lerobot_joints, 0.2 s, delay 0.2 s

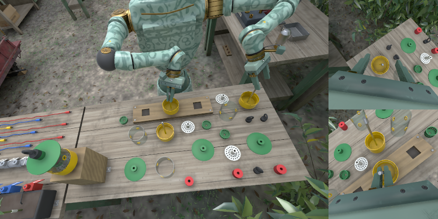R joints 105 11 -103 114 106 -123 -8, 467 -46 943, 52 -25 -82, -44 -90 0, 7. L joints 126 70 -116 128 95 -107 -48, 484 383 1005, 44 37 -82, 64 -77 0, 72. Torso joints 279. Base. Camera 905 -29 1581, -51 -7 -86, 8 99 -12
{"right_j1.pos": 105.4, "right_j2.pos": 11.0, "right_j3.pos": -103.4, "right_j4.pos": 114.2, "right_j5.pos": 105.5, "right_j6.pos": -123.0, "right_j7.pos": -7.8, "right_grip.pos": 6, "left_j1.pos": 125.9, "left_j2.pos": 69.8, "left_j3.pos": -115.9, "left_j4.pos": 127.7, "left_j5.pos": 95.2, "left_j6.pos": -106.8, "left_j7.pos": -47.9, "left_grip.pos": 65, "t1.pos": 279.4, "forward.pos": 0.0, "left.pos": 0.0, "turn_left.pos": 0.0}

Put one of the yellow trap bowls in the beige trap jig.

{"right_j1.pos": 104.3, "right_j2.pos": 10.5, "right_j3.pos": -104.3, "right_j4.pos": 113.7, "right_j5.pos": 104.3, "right_j6.pos": -122.7, "right_j7.pos": -7.8, "right_grip.pos": 0, "left_j1.pos": 125.8, "left_j2.pos": 69.8, "left_j3.pos": -115.9, "left_j4.pos": 127.6, "left_j5.pos": 95.1, "left_j6.pos": -106.8, "left_j7.pos": -47.9, "left_grip.pos": 65, "t1.pos": 279.3, "forward.pos": 0.0, "left.pos": 0.1, "turn_left.pos": 0.0}
